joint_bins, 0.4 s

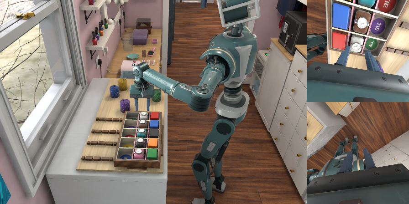R joints 169 45 -121 95 -36 116 -132, 289 -250 426, 1 0 -100, -1 -100 0, 30. L joints 85 99 -78 112 -87 96 -52, 316 490 97, 0 0 -100, 91 43 0, 43. Torso joints 489. Base. Camera -217 1388 843, 38 -73 -56, -89 -47 0

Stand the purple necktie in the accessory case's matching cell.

128 130 128 131 128 127 129 71 126 73 137 86 119 138 140 159 131 128 128 128
